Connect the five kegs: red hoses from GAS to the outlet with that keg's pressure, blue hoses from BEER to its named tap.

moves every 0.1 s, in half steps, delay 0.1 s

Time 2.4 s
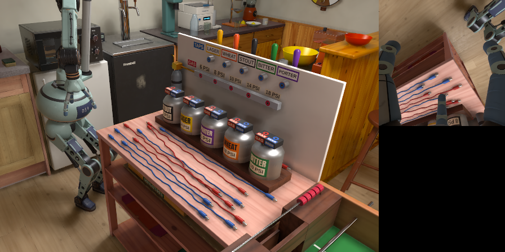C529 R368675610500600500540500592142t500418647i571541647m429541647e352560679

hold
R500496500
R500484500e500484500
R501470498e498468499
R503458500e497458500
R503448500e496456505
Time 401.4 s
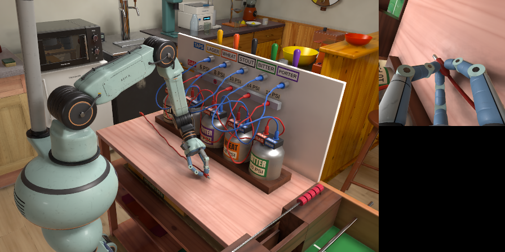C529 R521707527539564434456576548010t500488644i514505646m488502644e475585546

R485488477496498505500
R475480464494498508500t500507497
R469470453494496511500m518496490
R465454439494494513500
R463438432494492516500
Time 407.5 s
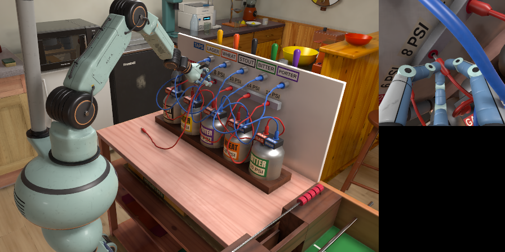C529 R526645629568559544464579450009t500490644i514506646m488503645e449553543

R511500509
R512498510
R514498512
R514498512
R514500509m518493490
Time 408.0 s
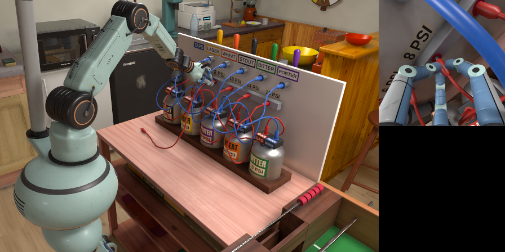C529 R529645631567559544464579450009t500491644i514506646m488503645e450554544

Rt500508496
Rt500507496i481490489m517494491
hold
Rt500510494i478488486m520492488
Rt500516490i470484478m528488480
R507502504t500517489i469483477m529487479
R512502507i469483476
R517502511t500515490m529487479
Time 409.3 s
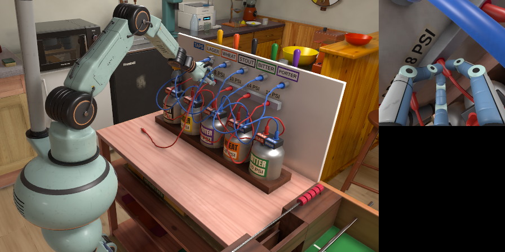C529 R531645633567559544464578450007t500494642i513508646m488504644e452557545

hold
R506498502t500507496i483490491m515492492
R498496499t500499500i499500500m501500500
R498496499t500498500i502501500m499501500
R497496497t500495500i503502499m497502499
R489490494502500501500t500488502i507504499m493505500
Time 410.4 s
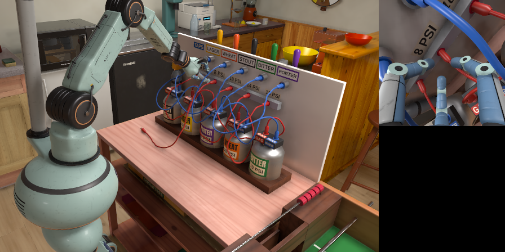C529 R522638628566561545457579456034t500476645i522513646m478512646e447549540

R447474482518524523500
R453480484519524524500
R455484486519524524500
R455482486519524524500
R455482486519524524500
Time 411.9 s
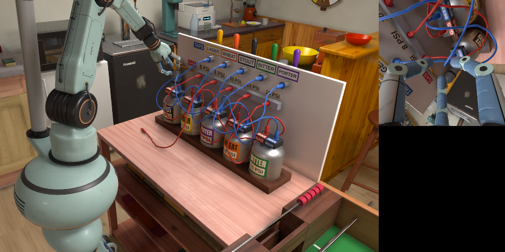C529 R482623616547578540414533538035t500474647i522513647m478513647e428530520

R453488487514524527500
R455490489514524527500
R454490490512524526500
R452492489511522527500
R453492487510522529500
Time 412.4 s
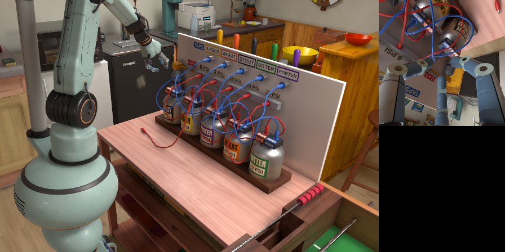C529 R469620613537584541420505560035t500474647i522513647m478513647e424527514

R453494487510524529500
R453496487510524529500
R453500487507524529500
R453502487507524529500
R455504489504524529500
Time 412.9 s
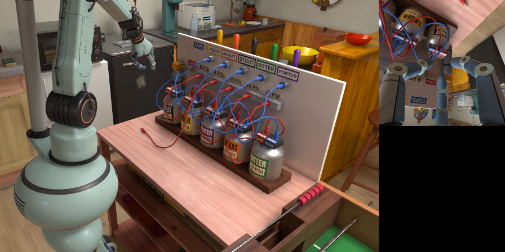C529 R454620609522588541441478578035t500474647i522513647m478513647e421524507

R455506489504524529500
R455512489501524530500
R458516488500524531500
R462520489498524530500
R465524489497524529500
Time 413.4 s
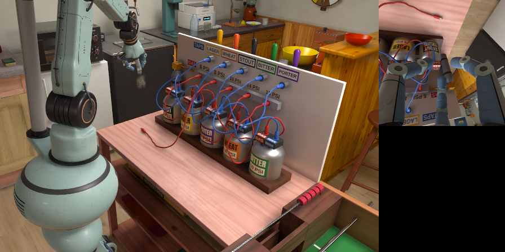C529 R443622606507591540466465587035t500474647i522513647m478513647e421524506

R468528489495524527500
R472528493494524526500
R485516496496516517500
R496506499
hold
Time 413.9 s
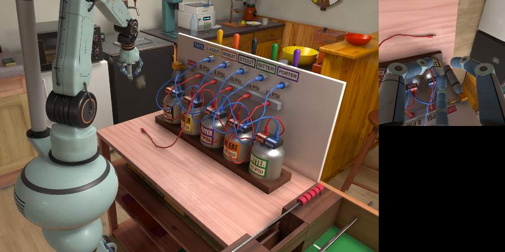C529 R436628604496593536491464593035t500474647i522513647m478513647e421525508

hold
R491514498497510510500
R484530494492522522500
R484538494491528526500
R485536496491528524500
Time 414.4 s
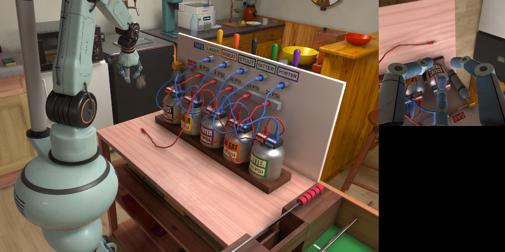C529 R434633603489594533504467594035t500474647i522513647m478513647e422525510

R488538495491528524500
R493538496490528525500
R497538497488528524500
R497538497489528522500
R497536497491530521500
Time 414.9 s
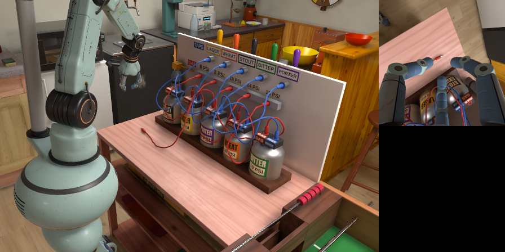C529 R431643602477593528536481592035t500474647i522513647m478513647e426529518

R498536499491530521500
R501538498489528522500
R503538500489530522500
R503536500489530519500
R501536498489530519500
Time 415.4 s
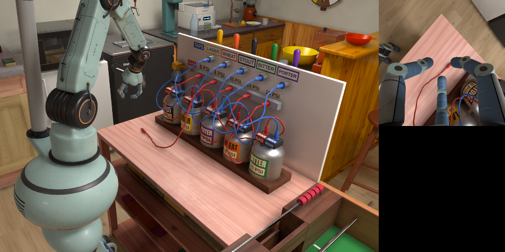C529 R431653602466590527562500578035t500474647i522513647m478513647e431533526

R503536500488530521500
R504536501488530521500
R504536501489530519500
R504536501490530518500
R504536501489530519500
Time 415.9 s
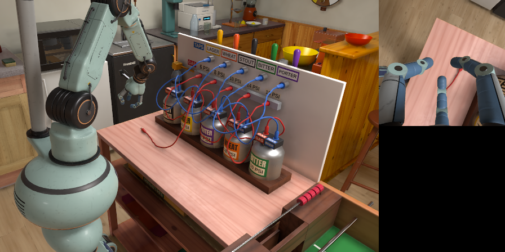C529 R431664602456585529581524554035t500474647i522513647m478513647e438541535

R506536502491530521500
R506536505489530519500
R506538505489530519500
R506538505490530518500
R509536505490532518500
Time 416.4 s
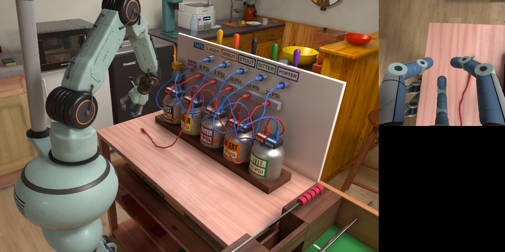C529 R433675603450580534586544525035t500474647i522513647m478513647e445549542

R511534506490532518500
R509536508489532519500
R509538508489532519500
R512538510490532518500
R514536512490532518500
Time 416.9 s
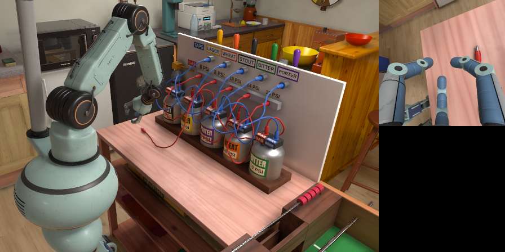C529 R436684605447574541580560494035t500474647i522513647m478513647e451558547

R513534513490532518500
R514534514492532516500
R516536516493534518500
R517534517493534518500
R519532518493532518500
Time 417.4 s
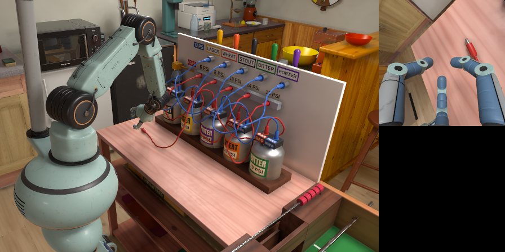C529 R439693609449570551564570469035t500474647i522513647m478513647e456566550

R519532521494532516500
R522532524494534516500
R520528522496530515500
R519522521497524510500
R519518521499518507500
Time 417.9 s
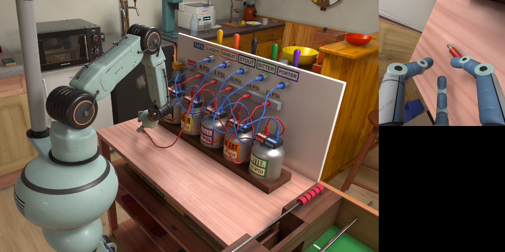C529 R445701615455565561541576449035t500474647i522513647m478513647e460576554

R516516518502512504500
R509510510502506501500
hold
hold
hold
R493514512t500505500i496497500m504497500
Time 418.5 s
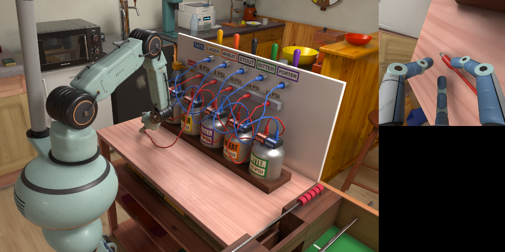C529 R448704618458564564535577446035t500474647i522513647m478513647e461580555

R486528523
R489530517t500503499i495497498m504497498
R495526506t500512495i484491493m515491493
R500524500t500501500i499500500m501500500
R500520500
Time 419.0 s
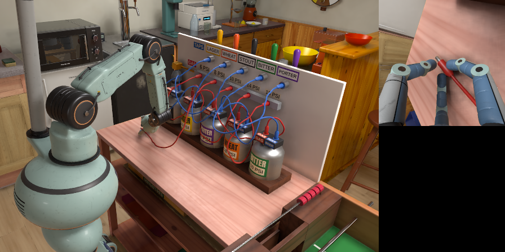C529 R445711621458564564535577446015t500484644i513507644m486507644e460586558

R500514500i505506504m495506504
Ri504506503
Ri504507503m495507504
Ri504509503m495508504
Ri505509503m494510504
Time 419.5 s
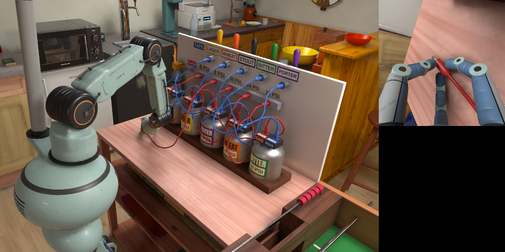C529 R446712621458564564535577447019t500480646i516506645m485505645e461588559

Rt500502500i503508502m498507503
Rt500505500i502505502m502503502
Ri501504501m502502502
Rt500504500m503501501
Rt500501499i496502500m503502499
Rt500506496i490498496m509499495
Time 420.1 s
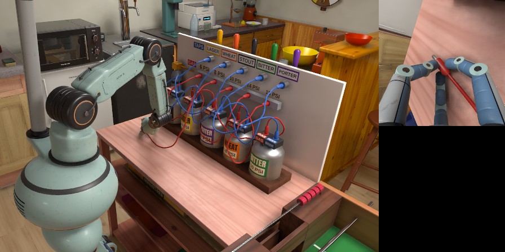C529 R446712621458564564535577447015t500485646i516505645m486504646e461588559

Rt500511493i483495492m515495491
Rt500512494i483495491m516494491
Rt500510495
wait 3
Rm516495492
R500500500
R500494500
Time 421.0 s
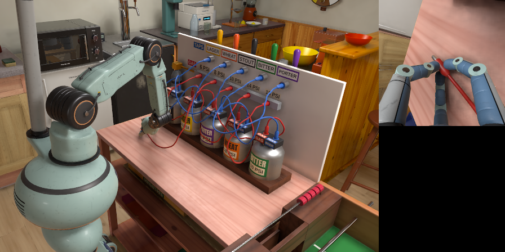C529 R446712621458564565535577447011t500487644i514504644m488503644e461588559

R494488495498498499500
R485480490t500508496i483495491m516495491
R476470482497498495500
R469458474496494489500i483494491
R459442468491488482500
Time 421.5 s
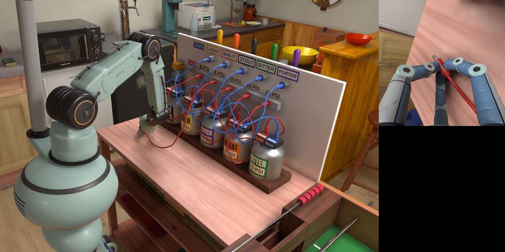C529 R442707618459566563539575446010t500488644i514505644m488504645e457579557

R451430465489484475500m517495490
R453418466487482471500
R457412470486482470500
R465408476485482472500t500507497
R470410480486482473500
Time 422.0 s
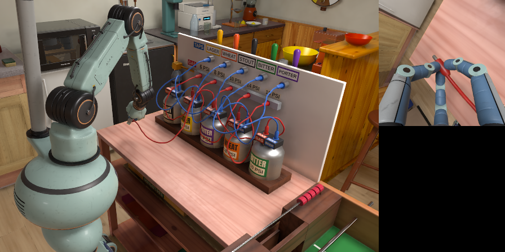C529 R431686609469581549563557447010t500488644i514505644m488504645e439551547

R479418488489484475500
R487432494490488481500
R491444498490490484500
R496450499492490485500
R497450500493490484500
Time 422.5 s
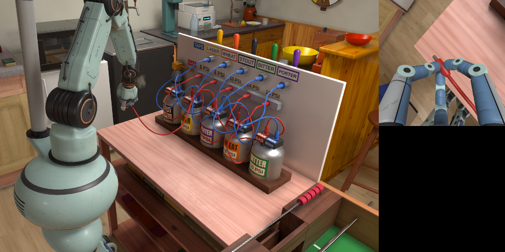C529 R427668607479590539577539450010t500488644i514505644m488504645e430539535

R499450502493490484500i482494490
R503444505491490482500
R509432510490488481500
R519424518488486477500
R528418529487484471500
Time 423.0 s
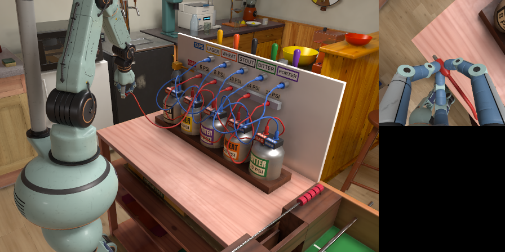C529 R427652608490594531587523457010t500488644i514505644m488504645e424532526

R542422540487484469500
R551434551486484470500
R561448558486482470500t500506497
R565462562487482471500m518496490
R568474565489482470500
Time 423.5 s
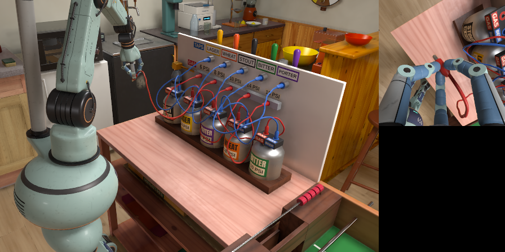C529 R439633619512597520595494471010t500488644i514505644m488504645e422533529

R571484567487482469500
R571494567487482469500
R571504567489482470500
R571516567489482470500
R568528565489482470500
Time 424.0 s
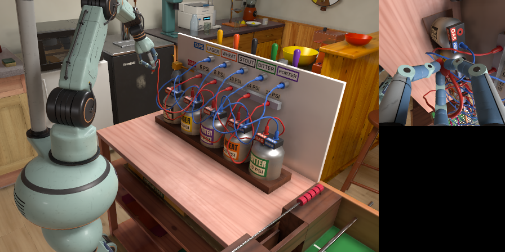C529 R459629637536593512593465490010t500488644i514505644m488504645e425546547

R564546558489482470500
R557562553489482470500
R542568540491484474500
R528566529493488481500
R517554517495492488500i481494489
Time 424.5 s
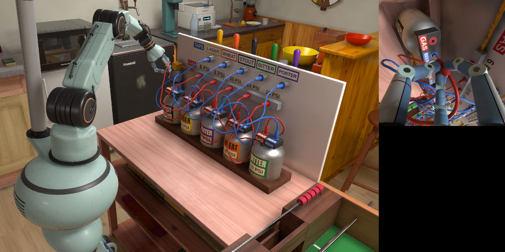C529 R476642652557581510581442509010t500488644i514505644m488504645e427566563

R508540509
R505524504501498498500
R502510501501498498500
Rt499505497
Rt500510495i483493492m517494491
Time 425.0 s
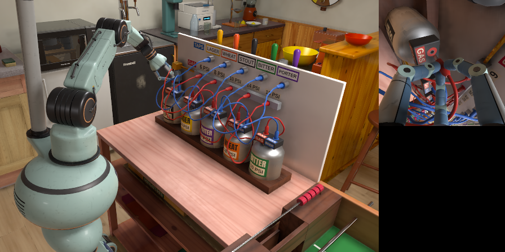C529 R479651655562578510577437513010t500488644i514505644m488504645e428573567

hold
R502504501499500502500
R504510501496500502500t500510495i482493490
R504512501493500502500i482493490m518493490
R504512501493500502500
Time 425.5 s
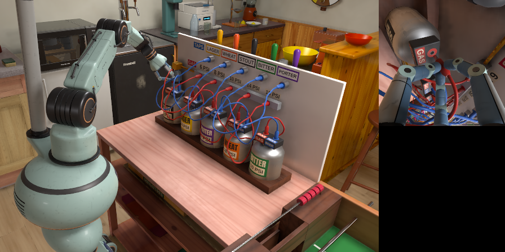C529 R479652655561579509577438514009t500490644i514505645m487504645e428576568

R503510500
hold
R500500500
hold
hold
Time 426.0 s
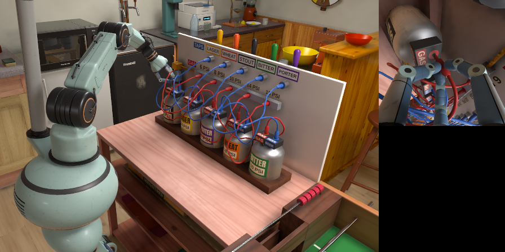C529 R480654655561579507578439516009t500490644i513505645m487503645e428577568

R500500500497500503500
R499500502498500506500
hold
R502502501
R501506498
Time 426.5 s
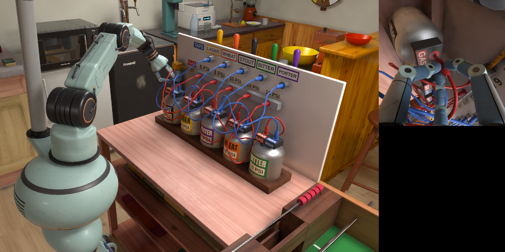C529 R480654655558581506579441516009t500490644i513505645m487503645e429578569

R500510500
R500512500
R500514500
R500516500
R500520500
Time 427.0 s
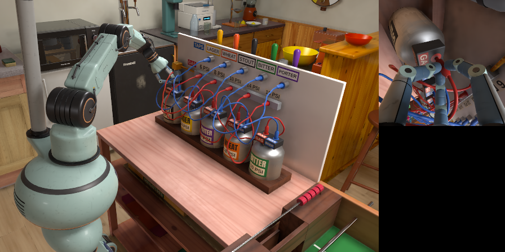C529 R480656655559581507579441516009t500491644i513506645m487504645e429579569

R500518500
hold
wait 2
R502510501t500511493i479489487m522491487
Rt500517489i473485480m528487480
R502516501t500518489i472485479m529487479
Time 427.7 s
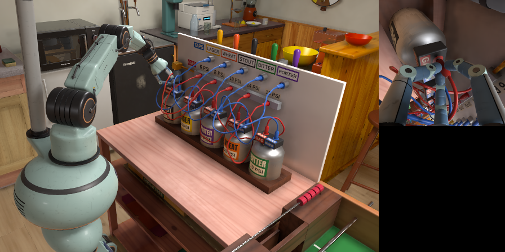C529 R480658655559581507579441516008t500492643i513506645m487504645e429580569

R502522501
R502526501
R502530501m529486479
hold
Ri472483479
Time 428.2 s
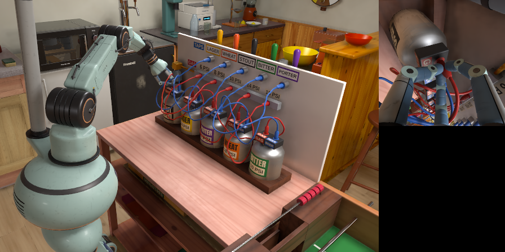C529 R479659655559580507579441516007t500494642i512508645m487505645e429580570

hold
hold
R500508500t500511493i476485483m526487482
R497498500t500495500i492495494m509497494
R496498499t500476504i512507501m488510501
R493498499t500474504i520512502m481515502
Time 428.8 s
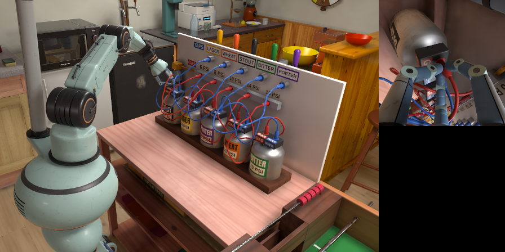C529 R480659655559581506579441516010t500491643i513507645m486504645e429580569

R487490500t500474503i521513502m479516502
R481482497t500481502i513508501m481512501
R470472493t500484501i505503500m487508499
R453460487t500489501m491505499
R437444479t500498500i499499500m498501499
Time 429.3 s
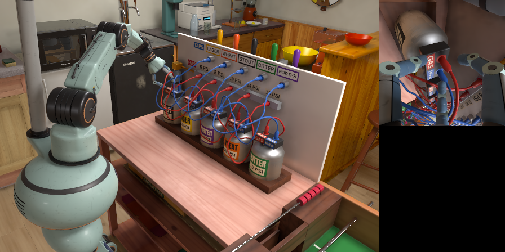C529 R474654654558581506579441516066t500459647i533520647m462522646e425573567

R425436471t500504500m504497500
R419434466m507496501
R418438461m506496501
R419442456
R422448453t500501500
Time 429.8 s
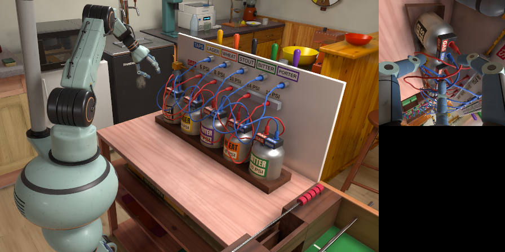C529 R455638646559581507579441516061t500461647i533519647m466520647e417559559

R432458457
R447468464
R465480473
R480490483
R491496492
